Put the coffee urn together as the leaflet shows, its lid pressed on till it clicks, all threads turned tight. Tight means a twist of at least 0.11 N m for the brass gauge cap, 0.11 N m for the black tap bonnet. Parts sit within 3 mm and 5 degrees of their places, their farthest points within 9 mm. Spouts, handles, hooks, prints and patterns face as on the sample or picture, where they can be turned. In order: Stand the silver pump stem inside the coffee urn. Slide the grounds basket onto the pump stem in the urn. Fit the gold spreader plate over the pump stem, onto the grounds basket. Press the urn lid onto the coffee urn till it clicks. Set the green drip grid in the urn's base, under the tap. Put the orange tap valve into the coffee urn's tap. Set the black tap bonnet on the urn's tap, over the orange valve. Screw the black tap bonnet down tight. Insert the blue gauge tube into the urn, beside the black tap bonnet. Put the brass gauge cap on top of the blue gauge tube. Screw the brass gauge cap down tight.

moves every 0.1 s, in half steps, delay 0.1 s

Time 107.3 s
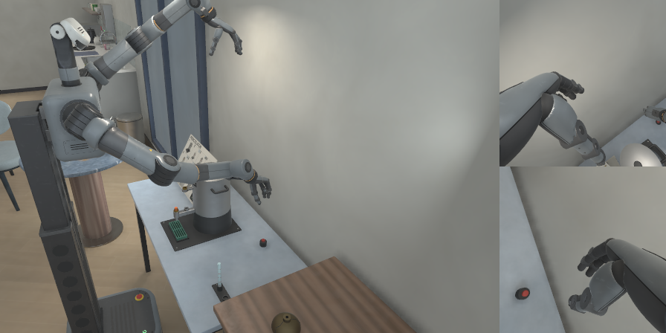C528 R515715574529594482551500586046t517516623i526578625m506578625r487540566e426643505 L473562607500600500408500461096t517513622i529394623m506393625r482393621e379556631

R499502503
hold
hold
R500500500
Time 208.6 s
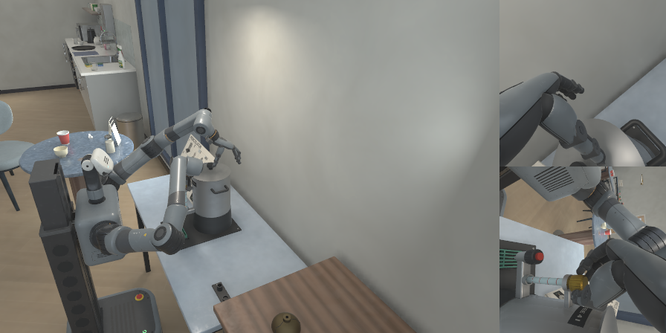C528 R423712596513581557403500523026t517526623i525568625m506567625r487540567e430700483 L473687607500600500408500461096t517513622i529394623m506393625r482393621e379680631

R501502502499472498500t501510498i500496499m500496498r500501499
R498500501500504500500t502521493i499491497m500491496r500500497
R496500500498534501500t502526491i499488496m500489495
R492500501497558499500t502524492i499489497m500490496r500500497
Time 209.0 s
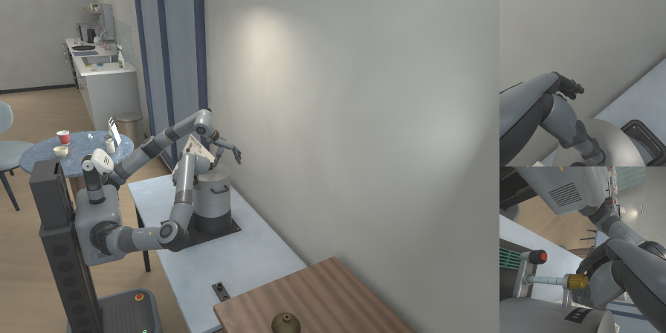C528 R423713596506582557401499512022t517528623i525566624m506565624r487540565e433702489 L473687607500600500408500461096t517513622i529394623m506393625r482393621e379681631

R490500502499570498500i499488497m500489496r500500497
R491500504499572498500r500500497e457456447
R493500505500570500500t503522493i499490497m500491497r500500497
R493500505500566500500t503520494i499491498m500492498r500500497
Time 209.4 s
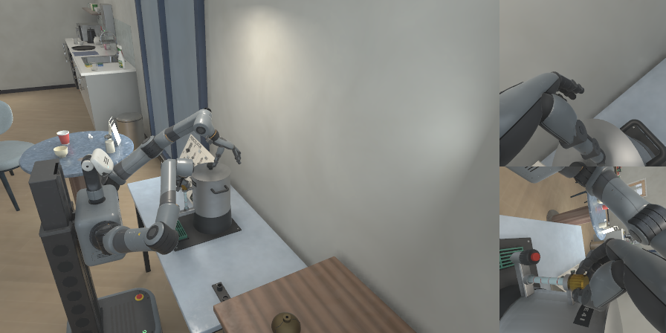C528 R423713596533582546419501558021t516528623i525566624m506565624r487540561e426695478 L473687607500600500408500461096t517513622i529394623m506393625r482393621e379681631

R495500504502562499500t503518495i499492498m500493498
R496500506502560499500t503517495i499493498m500494498r500501498
R497500508500562500500t503515496
R497500508500564500500t502514496i500494498m500495498r500501499
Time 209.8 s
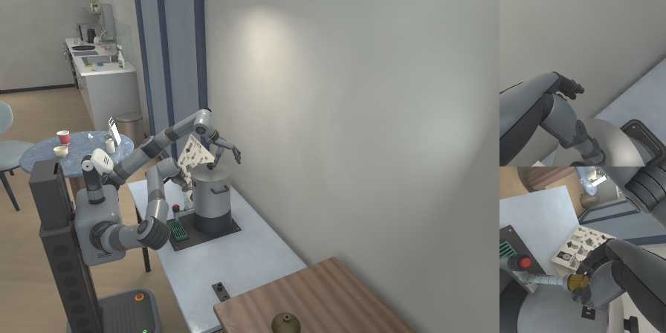C528 R422712596551582527453500588022t516528623i525566624m506565624r487541558e420688475 L472687607500600500408500461096t517513622i529394623m506393625r482393621e379681631

R499502507500568500500r500501499e493458544
R500502509500572500500r500501499
R501500508499566498500t501508498i500497499m500497499
R501500506499552498500t500501500i500499500m500499500r500499501
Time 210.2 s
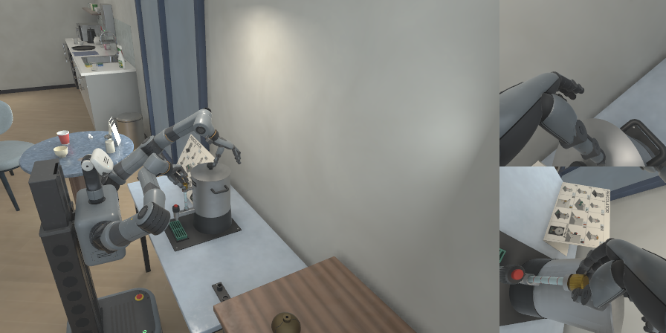C528 R422712597557582499501500600022t516527623i525566624m506565624r487542557e419680484 L472687607500600500408500461096t517513622i529394623m506393625r482393621e379680631

R502500504500528500500t500499500i500501500m500501500r500499501
R502500499500496500500t500499500i500502500m500502500
R500500496500466500500t500499500i500503500m500503500
R499500494501444502500t500499500i500503500m500503500e502534440
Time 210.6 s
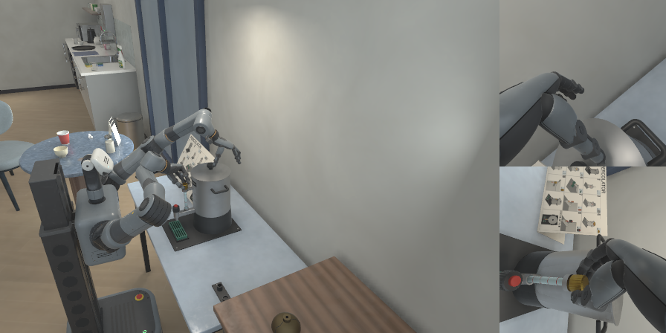C528 R422712597557582493512500599026t516524624i525568624m506566624r487541558e419676491 L472687607500600500408500461096t517513622i529394623m506393625r482393621e379681631

R501500493501432502500t500498500m500503500
R501500493500428500500
R501500493500432500500m500502501r500499504
R502500495501438502500i500501501m500502501r500499505
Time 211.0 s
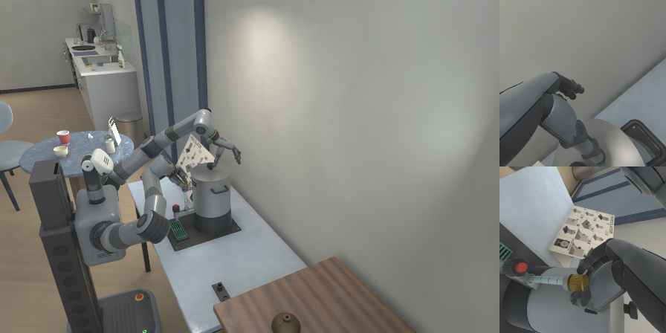C528 R422712597554582520464501593031t516523623i526570624m506570624r487541558e419684479 L473687607500600500408500461096t517513622i529394623m506393625r482393621e379681631

R505500496501440502500m500502500r500499506e509526485
R505500496500438500500r500500505
R505498496502436499500i500501500
R505500496500432500500r500500502
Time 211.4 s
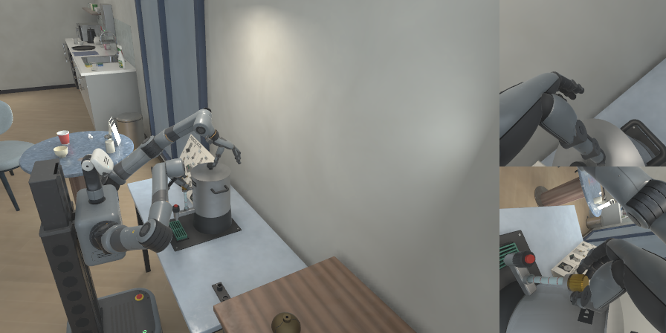C528 R422712596540582542427500568033t516522623i526571625m506572624r487540565e421690475 L472687607500600500408500461096t517513622i529394623m506393625r482393621e379681631

R505500498500430500500t501505500i499495500m500496500
R505502498500428500500r500500501e540534555
R506502499498432501500t500505500i499495500m500496500
R504500500498446501500t500499500i500499500
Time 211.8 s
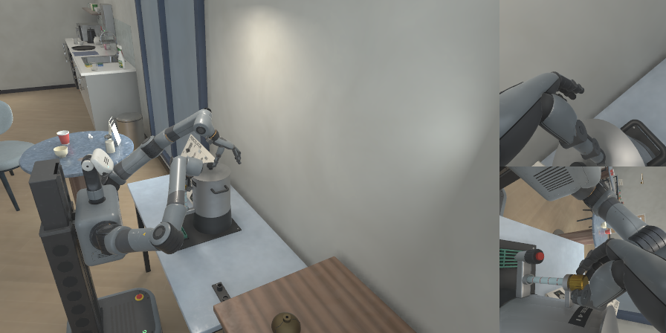C528 R423713596514581557403500523026t517526624i525568625m506568624r487540566e429699482 L473687607500600500408500461096t517513622i529394623m506393625r482393621e379681631

R503502501499466498500t501510498i500494499m500496499r500500499
R500500500499484498500t502522493i499489496m500492496r500500497
Rt502527490i499486495m500489495
Rt502523492i499488496m500491497r500500497
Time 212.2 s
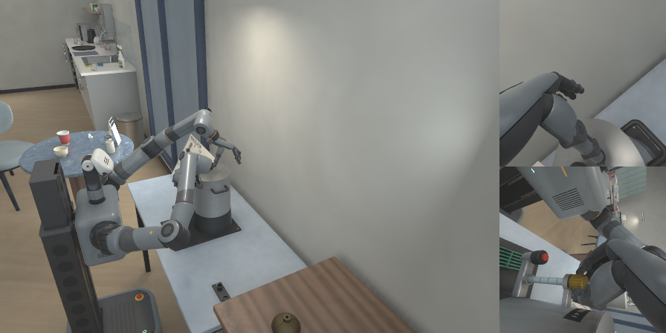C528 R423713596501582558400500502022t517528623i525566624m506566623r487540565e433702491 L473687607500600500408500461096t517513622i529394623m506393625r482393621e379681631

Rr500500497
R496500500499508498500t503522493i499488497r500500497
R496500500500522500500t502520494i499489497m500492497r500500497e489488476
R494500501500538500500t502519495m500493498r500500497
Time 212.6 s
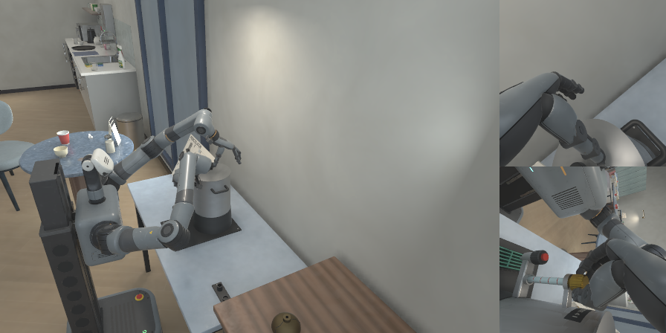C528 R423713596504582557400500506021t516528623i525566624m506565624r487540561e433702490 L473687607500600500408500461096t517513622i529394623m506393625r482393621e379681631

R493500503499558498500t502517495i499491498m500494498
R493500503499570498500t502511497i500494499m500497499r500501498e462464443
R493502503500572500500t502510498i500495499m500498500e456458450
R493502505500568500500r500501499e459458461
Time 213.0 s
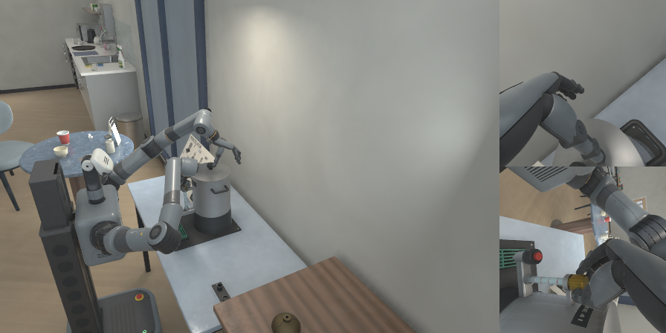C528 R423713596528582550412501548022t516527623i525566625m506566624r487541558e427697480 L473687607500600500408500461096t517513622i529394623m506393625r482393621e379680631

R495502504500564500500t502512497i499494498m500497499r500501499
R496502506500562500500i499493498m500496498r500501499
R496502506500560500500t502513497r500501499
R498502505500562500500t502514496
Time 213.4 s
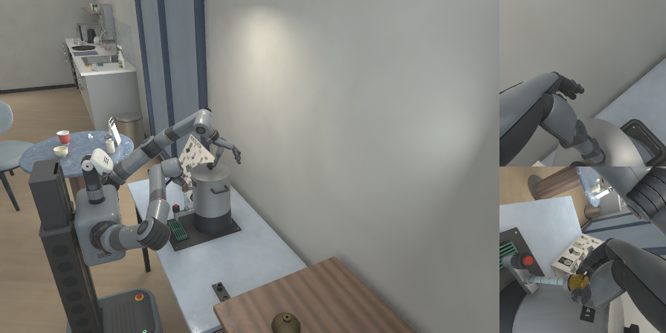C528 R422713596548582532443501582022t516527623i525566624m506565624r487542557e420688475 L472687607500600500408500461096t517513622i529394623m506393625r482393621e379681631

R498502505500566500500t503516496i499492499m500495499
R499502507500568500500i499492498
R500502509500572500500m500495498e495454557
R501502508500568500500t501509498i500495499m500497499
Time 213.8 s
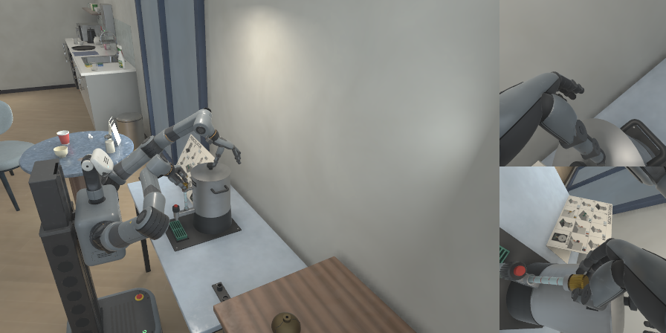C528 R422712597557582507488500599022t516527623i525566625m506565624r486542556e419682481 L472687607500600500408500461096t517513622i529394623m506393625r482393621e379681631

R502502505499554498500t500501500i500499500m500500499
R503502503499528498500t500499500i500501500m500501500
R502502499500496500500t500499500i500502500m500502500
R502502495498466501500t500499499i500503500m500503500
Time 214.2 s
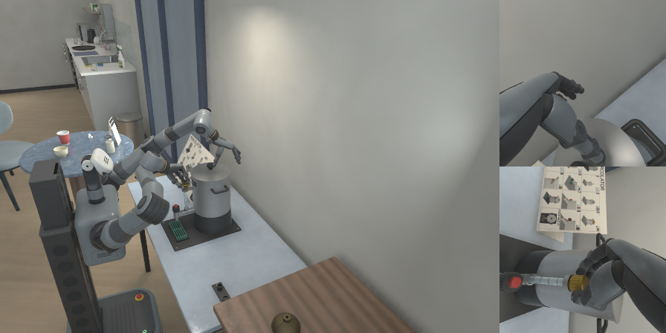C528 R422712597557582490518499598025t516525624i525567625m506566624r486542556e417674491 L472687607500600500408500461096t517513622i529394623m506393625r482393621e379681631

R501502493498442501500t501499499i500503500m500504500
R501500493500432500500t501497500i500504500e502540436
R501498493503430501500r500500501
R501498493501432502500m500501500r500499505
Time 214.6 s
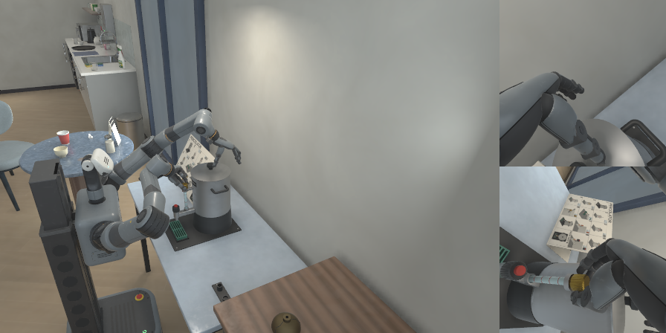C528 R422713597556582513477500597031t517523623i526571625m506570624r486542556e418681481 L473687607500600500408500461096t517513622i529394623m506393625r482393621e379681631

R504498494500436500500m500501501r500499505
R505500496500440500500r500499505
R504500498501440502500r500499505
R504500498500436500500m500501500r500499505e525530513
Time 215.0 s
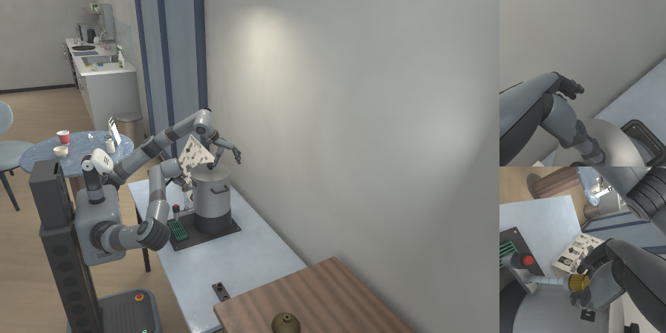C528 R423713596544582537435500576034t517522624i526572625m506571625r487541562e420689475 L473687607500600500408500461096t517513622i529394623m506393625r482393621e379681631

R505500496500432500500
R505498496500430500500t500505500i500495500m500495500
R505500498500428500500e541534554
R506502499500432500500t500505500i500495500m500495500
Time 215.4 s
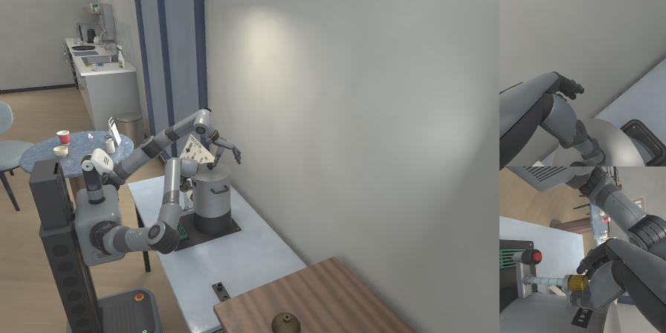C528 R423712596521581554407500536029t517524624i526569625m506569625r487540567e427696479 L473687607500600500408500461096t517513622i529394623m506393625r482393621e379681631

R504502500500446500500t500502500i500499500m500499500
R501502502497472499500t501509498i500496499m500496498r500500499e518522536
R498500501497504499500t502519494i499491497m500492496r500500497
R496500502497534499500t502524492i499488496m500489495
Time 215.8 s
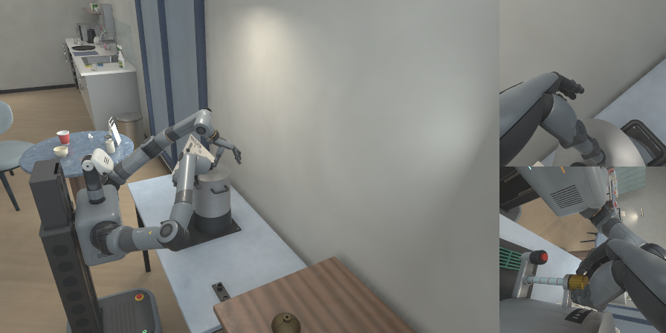C528 R423713596503582558400500506023t517526623i525566625m506565624r487540566e433702489 L473687607500600500408500461096t517513622i529394623m506393625r482393621e379681631

R492500501497558499500t502522493i499489497m500491497r500500497
R490500502499570498500i499488497m500490497r500500497
R493500503500572500500i499489497m500491497r500500497
R493500503500570500500t502520494i499490497m500492497r500500497
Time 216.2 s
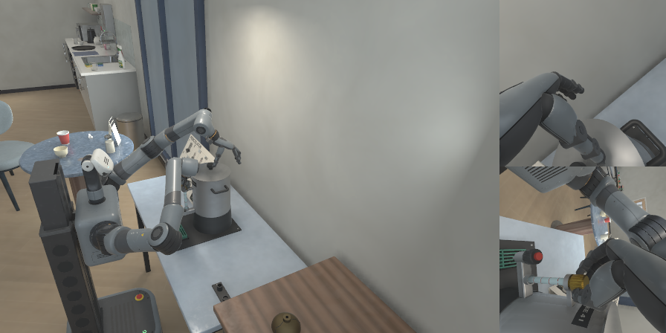C528 R423713596527582550412500547021t516528623i525566624m506564624r487540562e428698481 L473687607500600500408500461096t517513622i529394623m506393625r482393621e379681631

R493500505500566500500t502517495i499491498m500493498r500500497
R495500504502562499500t502516496i499492498m500494498
R496500506501560497500t502515496i499493498m500495498r500501498e478462499
R498502505499562498500t502513496m500495498
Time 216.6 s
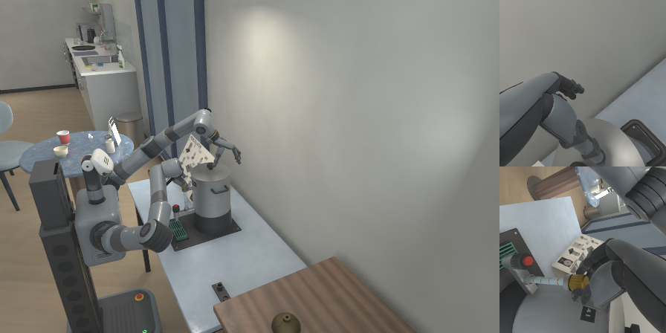C528 R422713597549582530448500585022t516527623i525566624m506565624r487541558e421689476 L473687607500600500408500461096t517513622i529394623m506393625r482393621e379681631

R498502505500566500500t502513497i500494499r500501499
R499502507500568500500t502512497r500501499
R501502506500570500500t502514496i499493498r500501499
R501502506500566500500t501508498i500496499m500497499e495456563
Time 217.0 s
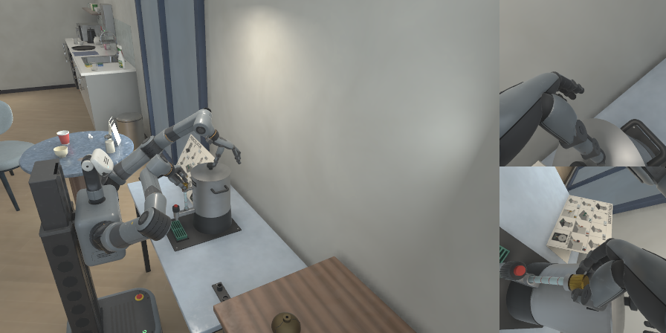C528 R422713597557582507488500599022t517527623i525566625m506565624r487542557e420683481 L472687607500600500408500461096t517513622i529394623m506393625r482393621e379681631

R501502506500554500500t500501500i500499500m500499500r500499501
R502502504500536500500t500499500i500501500m500501500r500499501
R503502501500516500500t500499500i500502500m500502500
Rt500499500i500503500m500503500
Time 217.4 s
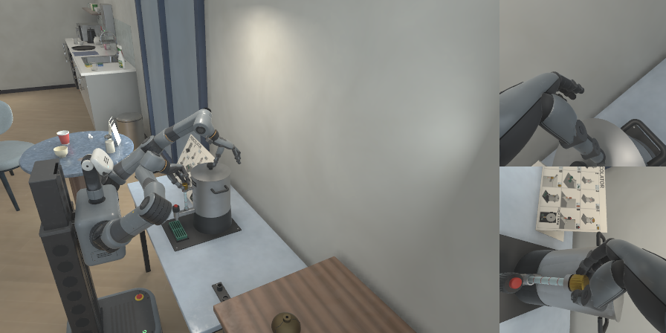C528 R422713597556582488522500597025t516525624i525567625m506566624r487541558e419676492 L472687607500600500408500461096t517513622i529394623m506393625r482393621e379681631

Rt500498500i500503500m500503500
Rt500497500i500503500m500503500
Rm500503500r500500502
Rr500499505
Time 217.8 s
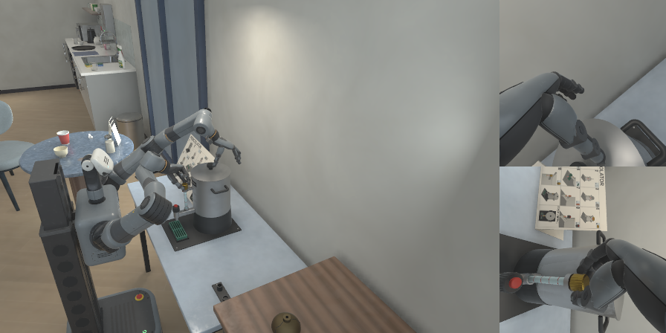C528 R422713597556582487523500597031t516523623i526571625m506569624r487541558e419675493 L473687607500600500408500461096t517513622i529394623m506393625r482393621e379681631

R499498498500488500500t501499500m500502500r500499506
R499498498500472500500r500499506
R498498496500452500500
R499498494500438500500
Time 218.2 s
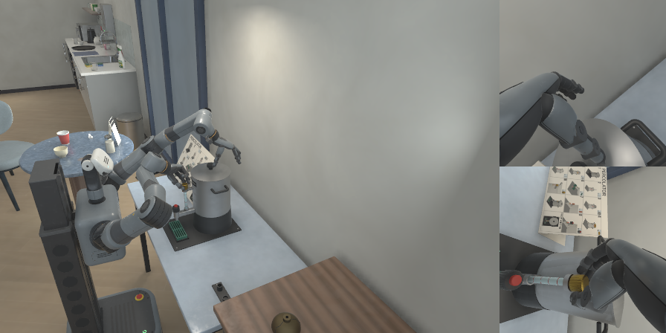C528 R422713597557582495509500600034t517522623i526571625m506572624r487540565e419677490 L472687607500600500408500461096t517513622i529394623m506393625r482393621e379681631

R500500491500430500500r500500501e498538435
R503500492501430502500
R502498495501434502500r500500501
R502500495500438500500
